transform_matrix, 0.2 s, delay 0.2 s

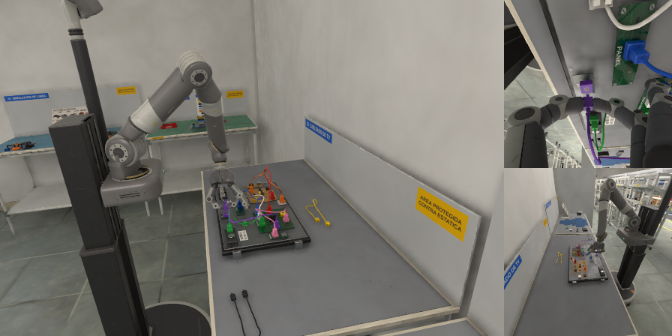R 406 38 82, -3 -34 -94, 98 -20 4, 10, tips 0 -17 157, 30 100 175, 0 15 160, -30 95 176. Base. Camera 302 -1188 739, 18 92 -36, 98 -21 -6
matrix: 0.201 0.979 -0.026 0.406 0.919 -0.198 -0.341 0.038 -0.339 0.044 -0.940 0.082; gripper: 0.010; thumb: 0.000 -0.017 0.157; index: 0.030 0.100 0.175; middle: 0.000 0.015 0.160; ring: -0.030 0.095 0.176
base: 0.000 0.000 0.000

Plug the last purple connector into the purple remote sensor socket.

matrix: 0.220 0.974 -0.044 0.405 0.898 -0.220 -0.380 0.038 -0.380 0.044 -0.924 0.079; gripper: 0.000; thumb: 0.000 -0.001 0.148; index: 0.030 0.097 0.176; middle: 0.000 -0.013 0.141; ring: -0.030 0.090 0.178
